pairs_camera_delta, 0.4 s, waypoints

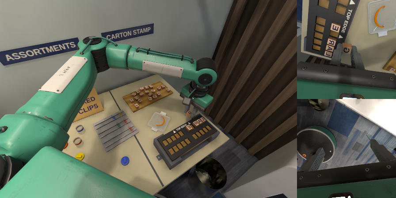R 600 180 177, 0 70 71, 93 26 -26, 110. L 181 58 566, 0 70 72, -64 -55 54, 21. Base. Head 22 45. Camera 561, 0 -70 -71

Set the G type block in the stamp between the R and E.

R: position x=+0 y=+0 z=+0 | L: position x=+14 y=+35 z=-18 rotation rx=-0.5 ry=+6.9 rz=+6.8 grip=-21 | base forward=+0 left=+0 turn_left=+0.0 | head pan=-0.1 tilt=+0.0
